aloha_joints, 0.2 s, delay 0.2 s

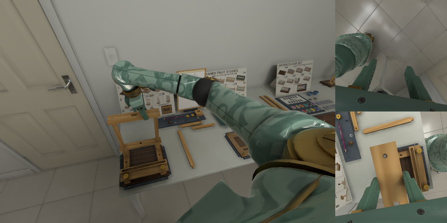R joints 76 26 -72 73 120 -140 28, 526 -222 345, -8 -24 -97, -93 36 -1, 43. L joints 51 80 -49 118 122 -115 -6, 354 401 368, -1 0 -100, 98 18 -1, 54. Torso joints 470. Base. Head -35 42. Camera 98 -48 764, 61 -43 -67, -57 -82 0
[0.885, 1.394, -0.853, 2.060, 2.134, -1.999, -0.109, 0.49, 1.324, 0.453, -1.251, 1.283, 2.090, -2.440, 0.488, 0.39, 0.470, 0.000, 0.000, 0.000, -0.610, 0.733]

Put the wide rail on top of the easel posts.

[0.885, 1.394, -0.853, 2.060, 2.134, -1.999, -0.110, 0.49, 1.298, 0.446, -1.239, 1.271, 2.047, -2.417, 0.462, 0.30, 0.470, 0.000, 0.000, 0.000, -0.609, 0.733]
